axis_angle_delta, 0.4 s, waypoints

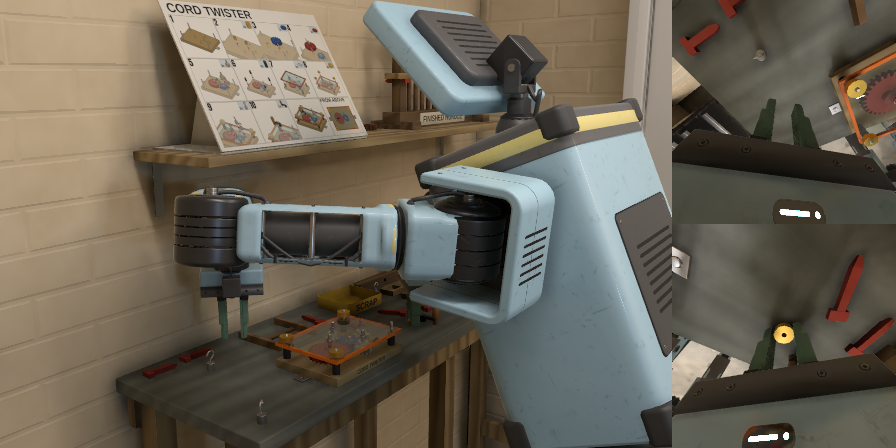R 413 -198 17, 1 0 -100, 70 -71 0, 26. L 524 238 94, 0 0 -100, -70 -71 0, 24. Base. Camera -363 1039 540, 61 -76 -21, -78 -63 -1

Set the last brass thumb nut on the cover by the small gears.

right position: 0.0 0.0 0.0; rotation: -0.60 0.80 -0.09 0.4; gripper: 0.0
left position: 1.8 0.2 0.0; rotation: 0.01 -0.01 1.00 35.7
base: 0.0 0.0 0.0
